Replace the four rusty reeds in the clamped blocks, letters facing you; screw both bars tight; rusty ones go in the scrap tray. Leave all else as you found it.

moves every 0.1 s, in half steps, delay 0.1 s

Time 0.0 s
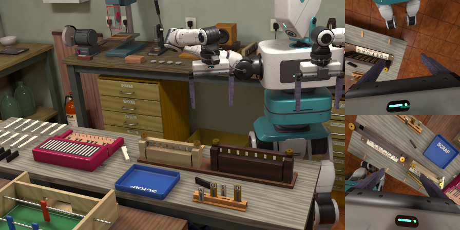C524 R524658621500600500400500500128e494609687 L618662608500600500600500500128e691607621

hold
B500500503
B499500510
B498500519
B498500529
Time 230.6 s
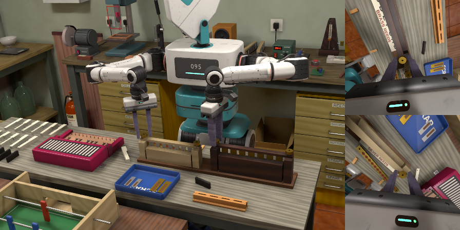C524 R454697645501600500408501460038e403642698 L526693612500600500463500407029e601626619

R500500500500478502500 L500500500500478500500
hold
R500500500500500500500
hold
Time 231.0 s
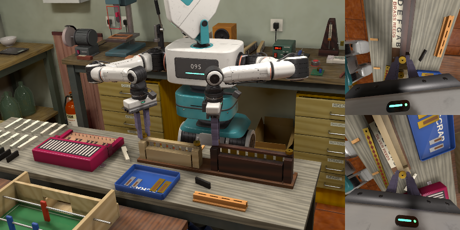C524 R454697644500600500417500444025e404642698 L526693612500600500481500402024e601625619

hold
R500500500500546500500 L500500500500544500500
R500500500500590500500 L500500500500590498500
R500500500500606500500 L500500500500604498500
R500500500500606500500 L500500500500604500500
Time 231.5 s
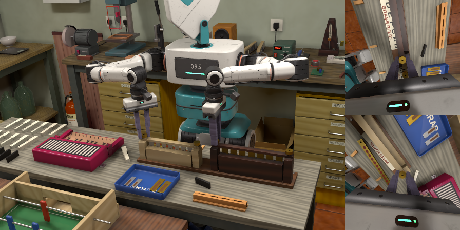C524 R454697644500600500401500484025e404642698 L526693612500600500441500419024e601627618

R500500500500606500500 L500500500500604500500
R500500500500606500500e500490502 L500500500500604500500e498504499
R500500500500608500500 L500500500500604500500
R500500500500608500500 L500500500500604500500
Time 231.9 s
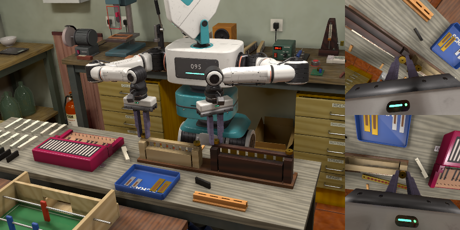C524 R454697644500600500421500561025e403641699 L526693612500600500401500486024e601629618

R500500500500606500500 L500500500500606500500
R500500500500606502500 L500500500500606498500
R500500500500606500500 L500500500498604499500e498504499
R500500500500606500500 L500500500498604500500
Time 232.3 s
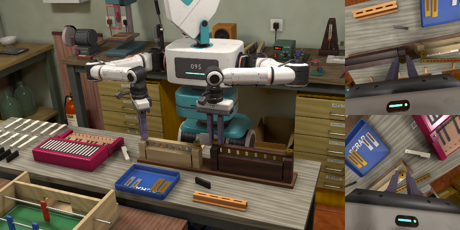C524 R454697644500600500490500600025e403640699 L526693612500600500421500561024e601632618

R500500500500608500500e502488500 L500500500500604500500
R500500500500608500500 L500500500500606500500
R500500500500606500500 L500500500500606500500
R500500500500606500500 L500500500498604499500e498504499
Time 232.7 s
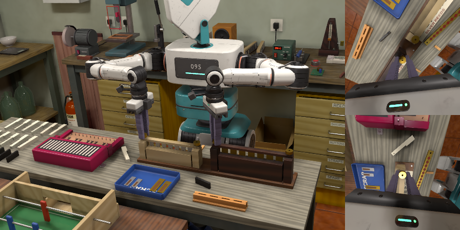C524 R454697644500600500566500575025e403638699 L526693612500600500489500599024e601634617

R500500500500608500500 L500500500498604499500
R500500500500608500500 L500500500500604500500
R500500500500606500500 L500500500500604500500
R500500500500606500500 L500500500500606500500e500502500
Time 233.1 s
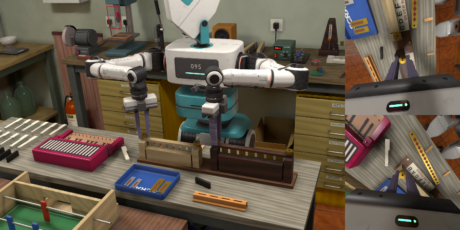C524 R454697644500600500600500504024e403637699 L526693612500600500563500577024e600636617

R500500502500608500500e500488502 L500500500500606500500
R500500500500610500500 L500500500500606500500
R500500500500612500500 L500500500498608500500
R500500500500606500500 L500500500498604499500
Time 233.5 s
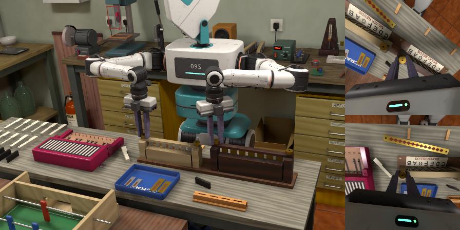C524 R454697644500600500573500432026e404635699 L526693612500600500599500511024e600636617

R500500500500568500500 L500500502500568498500
L500500502500526500500
hold
R500500500500500500500
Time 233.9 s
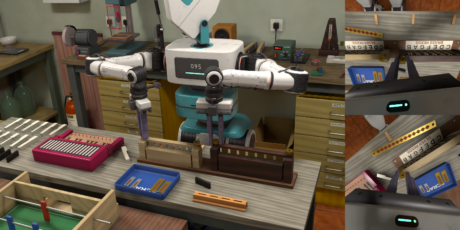C524 R454697644500600500540500408024e404635700 L526693612500600500596500472025e600637617

hold
hold
R500500500500542500500 L500500500500546500500
R500500500500586500500e500490502 L500500500500590500500
R500500500500606500500 L500500500500602500500
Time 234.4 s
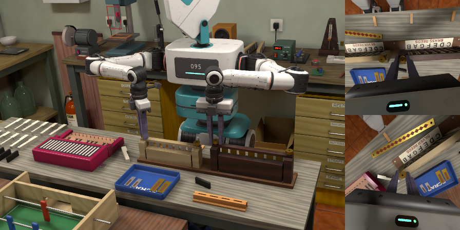C524 R455697644500600500521500402025e404634700 L526693612500600500587500450025e600638616

R500500500500602500500 L500500500500594498500
R500500500500564500500 L500500500500562498500e500496500
L500500500500524500500
R500500500500504500500
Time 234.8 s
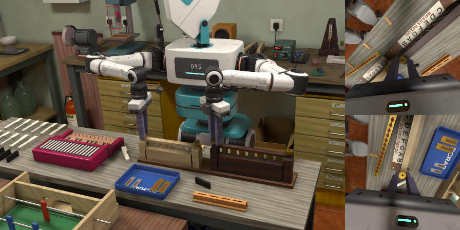C524 R454697644500600500464500407024e404633700 L526693612500600500549500413025e600638616

hold
hold
R500500500500498500517 L500500500500502500515
hold
hold
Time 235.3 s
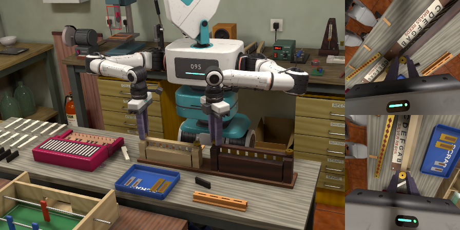C524 R454697644500600500463500407030e404633700 L526693612500600500548500412025e600638616

hold
hold
hold
R500494500 L500494500
R500482500 L500482500
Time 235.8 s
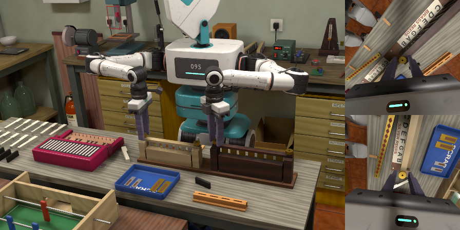C524 R454697644500600500464500407041e404633700 L526693612500600500548500412040e600638616

R500460500500500500540 L500460500500500500540
R500436500500500500540 L500436500500500500540
R504422507500500500540 L504422507500500500540
R509420520500500500536e507456511 L509422520500500500540e500452508
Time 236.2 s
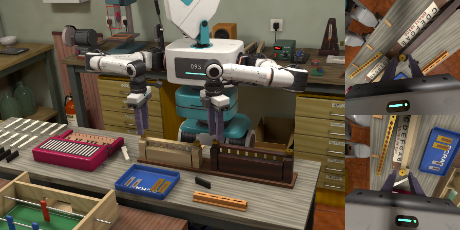C524 R454687644500600500464500407064e405627700 L526682612500600500548500412040e599633617

R516432537e503450520 L516434537500500500540e510448516
R525452556e501452529 L525452556500500500520e520462515
R525472556e501460529 L527470555
R518484539e502466524 L520482538
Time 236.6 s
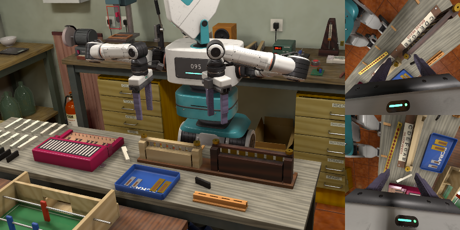C524 R459673654500600499464499407090e405617706 L530669622499600499548500412080e603624620

R510492522e504476515 L510492522
R504498509502500500500
R500500502
hold
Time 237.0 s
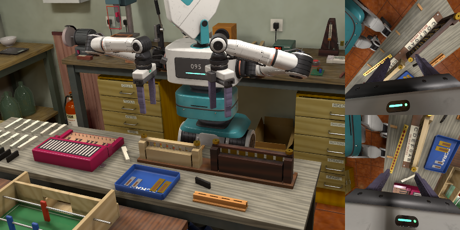C524 R461672658500600500464500407090e405614708 L532667626500600500548500412090e603624620

hold
hold
hold
hold
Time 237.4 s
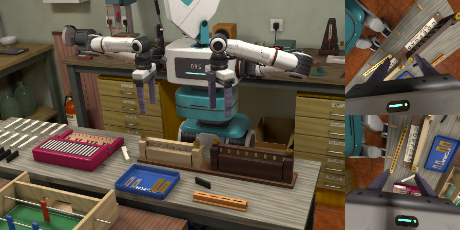C524 R461672658500600500464500407090e405614708 L532667626500600500548500412090e603624620

hold
hold
hold
hold
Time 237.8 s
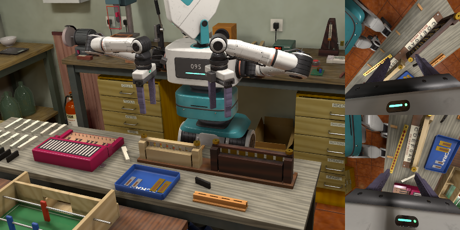C524 R461672658500600500464500407090e405614708 L532667626500600500548500412090e603624620

done
